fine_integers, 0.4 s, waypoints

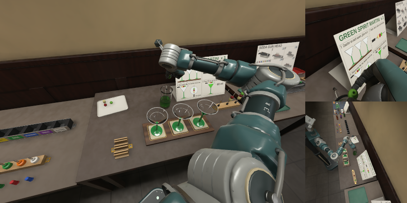R 482 -462 1073, 42 -3 -90, -8 -100 -1, 6, tips 15 33 124, 16 61 126, 7 45 63, -10 43 56, -22 42 51. Base. Head -38 46. Camera 116 -55 1419, 55 -42 -72, -61 -79 0
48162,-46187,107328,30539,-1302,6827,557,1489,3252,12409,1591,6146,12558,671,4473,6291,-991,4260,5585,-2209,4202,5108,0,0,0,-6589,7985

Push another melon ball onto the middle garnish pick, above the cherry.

41392,-53684,108290,30370,-1924,6874,0,1768,4553,12008,1714,4866,12107,670,4478,6288,-1074,4344,5587,-2178,4203,5108,1,19,-2,-6563,7988
